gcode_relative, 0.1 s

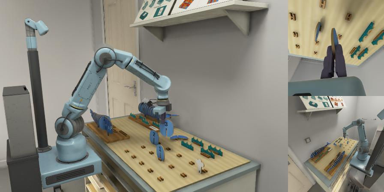R 503 -205 992, 2 -3 -100, 86 52 0, 4. Base. Camera -175 -1197 1362, 48 85 -19, 87 -50 -2

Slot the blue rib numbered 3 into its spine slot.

G91 G1 X-9.5 Y20.9 Z6.7 A0.2 B0.1 C2.8 S0.0
